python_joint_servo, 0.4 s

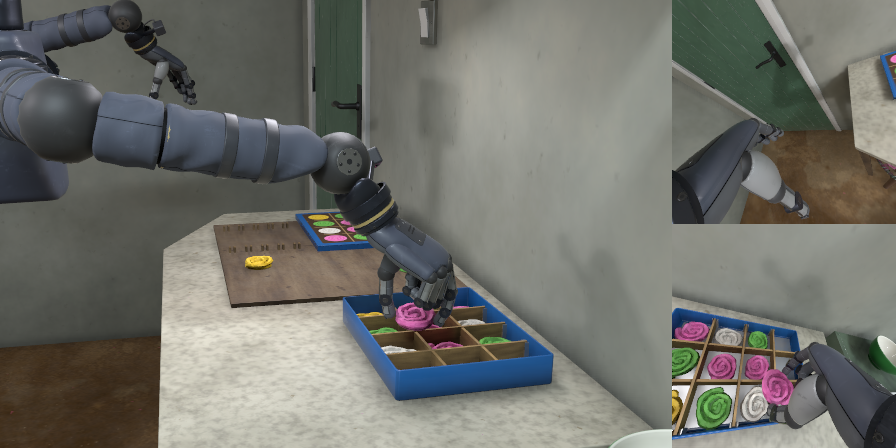R joints 94 81 -105 80 80 -47 40, 546 -579 82, 2 19 -98, 85 -52 -8, 32, tips 15 14 125, 15 77 125, 6 45 63, -10 43 56, -22 41 51. L joints 67 108 -47 126 80 -79 51, 380 479 265, 0 0 -100, -88 -48 0, 96, tips 15 12 123, 21 -106 124, 4 -106 125, -13 -107 122, -28 -104 102. Torso joints 641. Base. Camera 148 -1454 436, 31 92 -24, 95 -32 0
right.servo_j([1.633, 1.412, -1.836, 1.401, 1.399, -0.817, 0.704])
right.gripper.move(0.032)
right.move_thumb(0.015, 0.014, 0.125)
right.move_index(0.015, 0.077, 0.125)
right.move_middle(0.006, 0.045, 0.063)
right.move_ring(-0.010, 0.043, 0.056)
right.move_little(-0.022, 0.041, 0.051)
left.servo_j([1.167, 1.876, -0.818, 2.199, 1.389, -1.379, 0.896])
left.gripper.move(0.096)
left.move_thumb(0.015, 0.012, 0.123)
left.move_index(0.021, -0.106, 0.124)
left.move_middle(0.004, -0.106, 0.125)
left.move_ring(-0.013, -0.107, 0.122)
left.move_little(-0.028, -0.104, 0.102)
torso.move(0.641)
base.move(0.000, 0.000, 0.000)

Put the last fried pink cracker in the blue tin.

right.servo_j([1.588, 1.440, -1.816, 1.283, 1.558, -0.771, 0.480])
right.gripper.move(0.017)
right.move_thumb(0.015, 0.027, 0.123)
right.move_index(0.016, 0.066, 0.124)
right.move_middle(0.006, 0.044, 0.064)
right.move_ring(-0.011, 0.044, 0.055)
right.move_little(-0.021, 0.041, 0.052)
